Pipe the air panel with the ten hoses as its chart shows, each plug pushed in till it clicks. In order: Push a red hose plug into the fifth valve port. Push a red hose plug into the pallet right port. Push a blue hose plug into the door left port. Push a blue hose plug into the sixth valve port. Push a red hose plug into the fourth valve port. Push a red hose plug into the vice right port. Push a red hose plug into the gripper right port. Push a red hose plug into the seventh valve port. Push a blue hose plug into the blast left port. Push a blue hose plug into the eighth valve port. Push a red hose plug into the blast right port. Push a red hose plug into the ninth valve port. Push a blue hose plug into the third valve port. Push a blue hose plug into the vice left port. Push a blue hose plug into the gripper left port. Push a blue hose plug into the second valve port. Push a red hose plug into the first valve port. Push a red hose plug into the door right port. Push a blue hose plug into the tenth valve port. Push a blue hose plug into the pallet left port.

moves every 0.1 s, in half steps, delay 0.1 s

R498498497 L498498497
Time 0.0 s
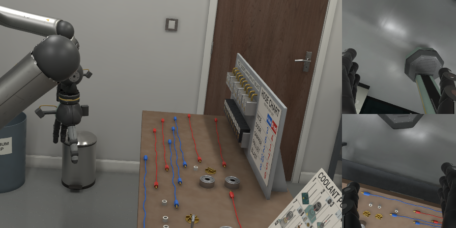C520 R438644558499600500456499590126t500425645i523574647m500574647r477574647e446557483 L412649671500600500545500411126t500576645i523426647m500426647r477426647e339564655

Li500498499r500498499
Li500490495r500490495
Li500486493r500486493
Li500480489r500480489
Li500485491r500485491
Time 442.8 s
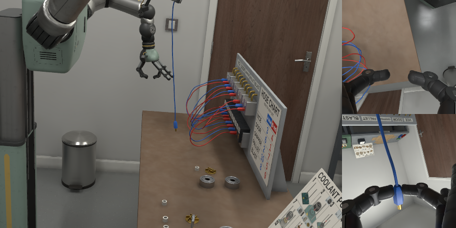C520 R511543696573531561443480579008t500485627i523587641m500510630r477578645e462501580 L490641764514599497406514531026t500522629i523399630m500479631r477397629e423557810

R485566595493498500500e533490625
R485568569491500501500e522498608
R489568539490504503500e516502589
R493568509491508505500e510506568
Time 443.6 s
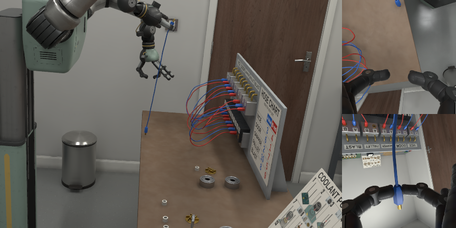C520 R509575709576544548452489587008t500485627i523587641m500510630r477578645e468501615 L490641764514599497406514531026t500522629i523399630m500479631r477397629e424557810

R498568457490516515500
R496564439492516521500
R496562423496518528500
R497564413498518532500
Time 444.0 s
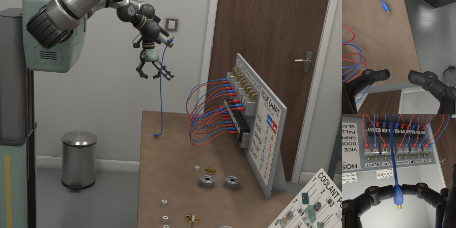C520 R508590697573558536465487593008t500485627i523587641m500510630r477578645e472505613 L490642764514599497406514531026t500522629i523399630m500479631r477397629e424557810

R499564412497518530500e524524446
R498564415495520531500e521526446
R496562419498518532500e522534436
R496564419502516531500e523546414
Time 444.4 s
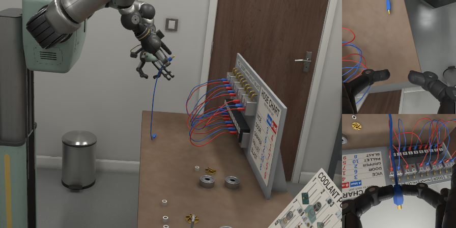C520 R508605679562575525481482597008t500485627i523587641m500510630r477578645e477511600 L490641764514599497406514531026t500522629i523399630m500479631r477397629e423557810

R498566415510514529500e520558393
R499568412521512527500e510576364 L500498493
R499568412529510525500e491594340 L501502486501500502500
R498566415530508524500 L504514467501498502500
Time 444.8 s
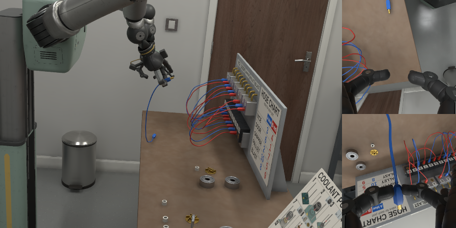C520 R508621660548582531496467594008t500485627i523587641m500510630r477578645e479527571 L490642763514599497406514531026t500522629i523399630m500479631r477397629e425557810

R498568415532508523500 L510528450501496502500
R499568417534508522500 L517542431500494504500
R502566417534508522500 L523550417500494504500
R504566416534506522500e399578409 L524554411500494504500
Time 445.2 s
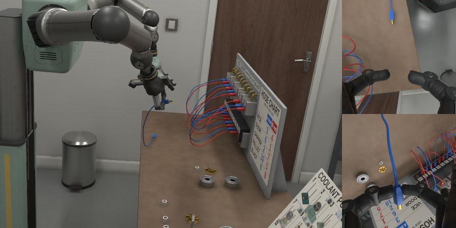C520 R508636642536580549509445583008t500485627i523587641m500510630r477578645e461552539 L494651749511599499404511528026t500522629i523399630m500479631r477397629e443553803

R502566417532506523500e406564433 L524554411500492504500e609510437
R501558427528508520500e424560455 L521554411499492503500e601522431
R499550440524506516500 L521556411499494503500
R499530463515504510500 L523554414499494503500
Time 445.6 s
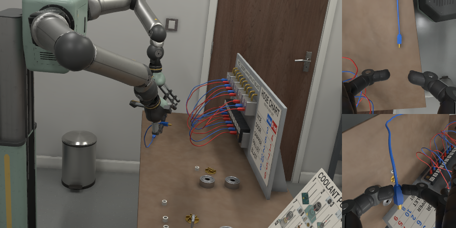C520 R509650625527572564522431569008t500485627i523587641m500510630r477578645e444564527 L500663729507600500403507522026t500522629i523399630m500479631r477397629e467556787

R500514484508502505500 L523552417499494503500
R498504497 L519544430501496502500
L513534448501496502500e543522439
L506518471e522508466
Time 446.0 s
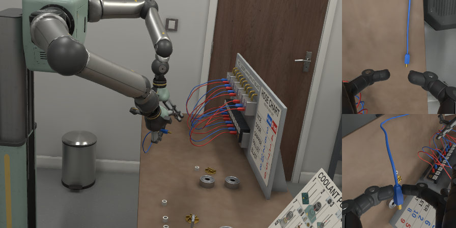C520 R509652623526571566525429566008t500485627i523587641m500510630r477578645e442565527 L505674713505600501402504518026t500522629i523399630m500479631r477397629e480563771

L500506488
R497496502
hold
hold
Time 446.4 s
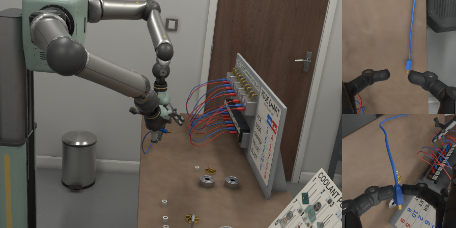C520 R509652623527571566525429566008t500485627i523587641m500510630r477578645e442566526 L505674711505600501402505518026t500522629i523399630m500479631r477397629e481563769

hold
hold
hold
hold
L496504505
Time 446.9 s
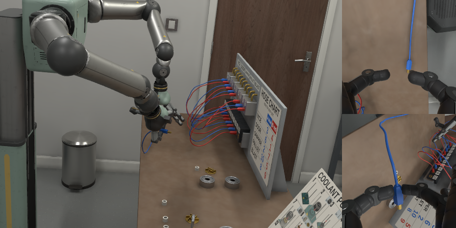C520 R509652623526571566525429566008t500485627i523587641m500510630r477578645e442566526 L505675711505600501402505518026t500522629i523399630m500479631r477397629e481563769

L493514511
L488534523500498500500
L483552534e485544521
L480560537500498500500e479554527
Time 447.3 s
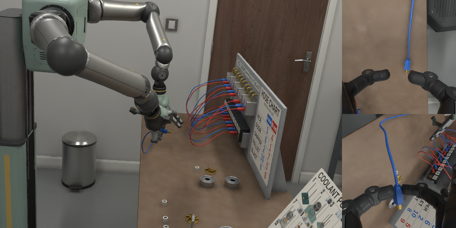C520 R509652623526571566525429566008t500485627i523587641m500510630r477578645e442565527 L503682716505600501402504517026t500522629i523399630m500479631r477397629e479568772

L480558537
L484540528500498500500
L490522515
L495510508
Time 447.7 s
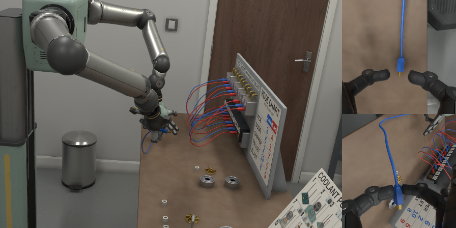C520 R509652623526571566525429566008t500485627i523587641m500510630r477578645e442565527 L500691722504600501401504516026t500522629i523399630m500479631r477397629e476575776

hold
hold
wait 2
L499506498
L499516498
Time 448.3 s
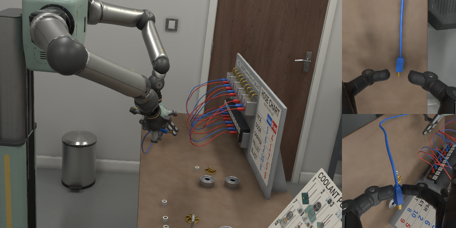C520 R509652623526571566525429566008t500485627i523587641m500510630r477578645e442565527 L500692722504600501401504516026t500522629i523399630m500479631r477397629e476576776

L499526498499502498500
L497530499499504498500
L497530499
L497526499
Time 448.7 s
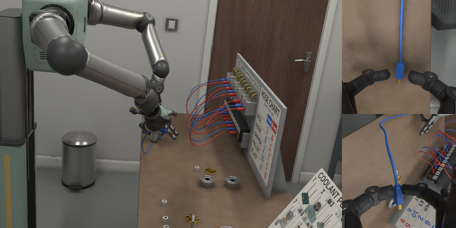C520 R509652623526571566525429566008t500485627i523587641m500510630r477578645e442565527 L500698721505600501402505518026t500522629i523399630m500479631r477397629e476580774

L497522499
L498520501t500498500m500502500
L498512501t500495500m500505500
Lt500496501m500505500
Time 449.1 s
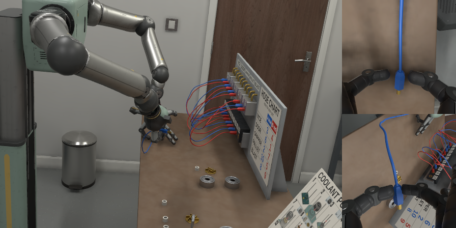C520 R509652623526571566525429566008t500485627i523587641m500510630r477578645e442565527 L500702721505600501402504518024t500521628i523399630m500480631r477397629e476583773

Lm500505500
Lt500498501m500505500
Lt500498501m500505500
L499502503t500498501m500505500
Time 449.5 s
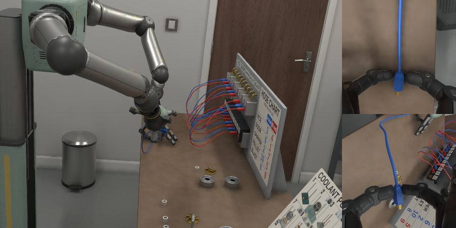C520 R509652623526571566525429566008t500485627i523587641m500510630r477578645e442565527 L500703721505600501402504518014t500518628i523399630m500486631r477397629e476583773

Lt500499500i500499499m500504498
Lt500493496i500502501m500514491r500503503
Lt500487492i500505504m500522483r500506505
L499502503t500485491i500507505m500524482r500508506
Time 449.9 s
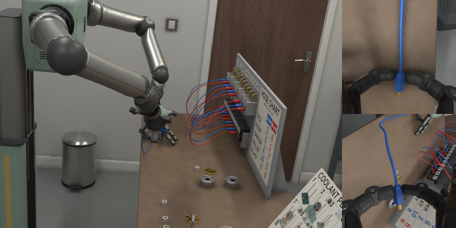C520 R509652623526571566525429566008t500485627i523587641m500510630r477578645e442565527 L500703721505600501402504518009t500517627i523403634m500489628r477400631e476583773

L499502503t500484491i500506504m500524484r500506505
L497504502i500505504m500522488r500506505
Li500505504r500507505
Lt500483490r500506504
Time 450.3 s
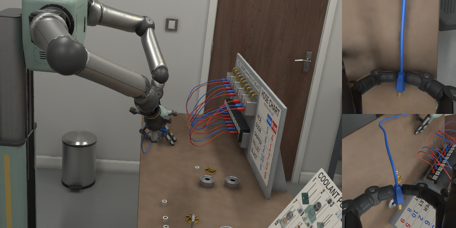C520 R509652623526571566525429566008t500485627i523587641m500510630r477578645e442565527 L501703721506600500402506518008t500516628i523406637m500491628r477407637e476583774

L495506503
Lm500522486r500506504
hold
L495504503
hold
Lt500483489i500505503r500507504
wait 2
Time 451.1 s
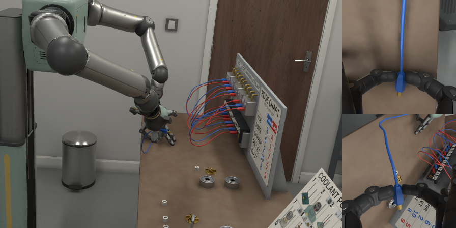C520 R509652623526571566525429566008t500485627i523587641m500510630r477578645e442565527 L501702721506600500402506518008t500516628i523407637m500491628r477408638e476583774

Li500507504m500521487r500507504
hold
hold
R498494504 L495500503
R498488504 L494492501
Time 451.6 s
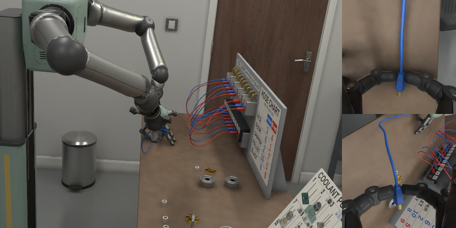C520 R509651623526571566525429566008t500485627i523587641m500510630r477578645e442565527 L501702721506600501402506518008t500516628i523409638m500491628r477410638e476583774

R490478503 L495470499499504503500t500483488i500507504r500507504
R479476503 L496446493498508501500i500507504r500507504
R457492502 L498418485495516496500i500507504m500521487r500507504
R441512498 L498402478493526492500i500507504r500506503e493442520
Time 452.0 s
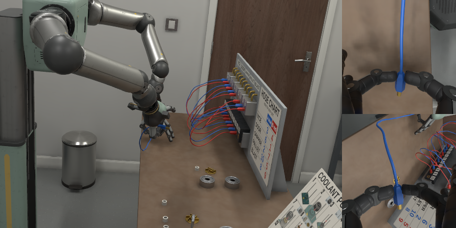C520 R505648623527571566525429566008t500485627i523587641m500510630r477578645e438565525 L500691719507600498403507524008t500516628i523417642m500491628r477418643e475577777

R445518498 L498392473492536491500e491436520
R464514498 L496394474492540491500e485440525
R482508501 L497398472491542489500e480448526
L499404468488544488500e478452522
